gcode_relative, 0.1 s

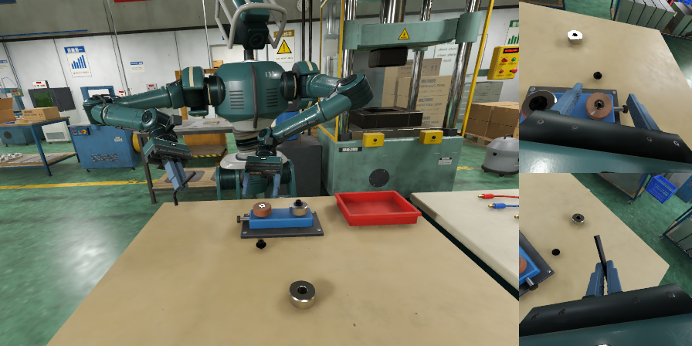R 500 -236 206, 70 30 -65, 65 -65 40, 7. L 400 -33 116, 75 -28 -60, -34 -94 2, 80. Base. Camera 1091 -115 434, -93 11 -34, 14 99 -5

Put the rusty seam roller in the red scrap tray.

T1 G91 G1 X0.0 Y0.0 Z0.0 A0.0 B0.0 C0.0 S0.0
T2 G91 G1 X0.4 Y0.2 Z-3.4
